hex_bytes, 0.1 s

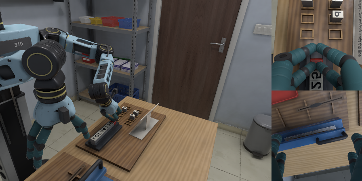R -173 342 356, 0 100 0, 66 0 75, 112, tips 19 -66 131, 19 66 131, -19 66 131, -19 -66 131. L -80 545 772, 24 86 44, 89 -1 -46, 0, tips 19 5 131, 19 -7 131, -19 -8 130, -19 5 130. Base. Camera 623, 2 46 89, 100 -5 0

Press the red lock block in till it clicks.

7F98038038008008000008008008008008008008008008008008008008867DF76383C7E67C2EA280089A81A80076681A80078181B80088181B800800800
